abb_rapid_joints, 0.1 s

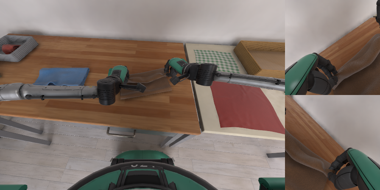R joints 87 64 -102 121 17 -37 75, 530 -131 869, 31 17 -94, 87 34 35, 0, tips 15 43 122, 18 58 125, 5 58 126, -13 51 122, -28 53 109. L joints 81 49 -99 130 6 -78 96, 484 82 872, 38 -4 -93, -93 0 -38, 0, tips 18 -44 121, 23 -60 126, 5 -58 125, -13 -53 122, -28 -55 109. Torso joints 229. Base. Head 0 49. Camera 137 0 1267, 55 0 -84, 0 -100 0
T_ROB_R: MoveAbsJ [87.5,63.6,-102.1,121.0,17.3,-37.1,75.3], vmax, fine, tool0;
T_ROB_R: g_MoveTo 0.2;
T_ROB_R: Set_thumb [14.9,42.9,122.1];
T_ROB_R: Set_index [18.1,58.3,125.2];
T_ROB_R: Set_middle [4.6,57.8,125.6];
T_ROB_R: Set_ring [-12.6,51.0,121.8];
T_ROB_R: Set_little [-27.7,52.9,109.0];
T_ROB_L: MoveAbsJ [80.5,49.2,-99.1,130.0,6.1,-77.7,96.2], vmax, fine, tool0;
T_ROB_L: g_MoveTo 0.0;
T_ROB_L: Set_thumb [17.9,-44.4,121.1];
T_ROB_L: Set_index [23.1,-60.1,125.6];
T_ROB_L: Set_middle [4.6,-58.1,124.9];
T_ROB_L: Set_ring [-12.9,-53.1,121.7];
T_ROB_L: Set_little [-27.6,-54.5,109.0];
Set_torso [229.2];
Set_base [0.0,0.0,0.0];
Set_head [0.0,48.7];

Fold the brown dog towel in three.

T_ROB_R: MoveAbsJ [84.2,64.6,-101.7,121.7,11.1,-36.5,79.0], vmax, fine, tool0;
T_ROB_R: g_MoveTo 0.0;
T_ROB_R: Set_thumb [19.3,68.0,109.1];
T_ROB_R: Set_index [19.5,39.3,117.2];
T_ROB_R: Set_middle [4.6,48.1,120.7];
T_ROB_R: Set_ring [-12.6,50.9,121.8];
T_ROB_R: Set_little [-27.6,52.8,109.0];
T_ROB_L: MoveAbsJ [78.4,48.7,-100.5,130.2,1.9,-78.6,97.9], vmax, fine, tool0;
T_ROB_L: Set_thumb [18.9,-66.2,109.7];
T_ROB_L: Set_index [20.1,-40.1,117.6];
T_ROB_L: Set_middle [4.9,-49.5,120.7];
T_ROB_L: Set_ring [-12.9,-53.0,121.7];
T_ROB_L: Set_little [-27.5,-54.5,109.0];
Set_torso [228.3];
Set_base [0.0,-0.1,0.0];
Set_head [-0.2,48.6];
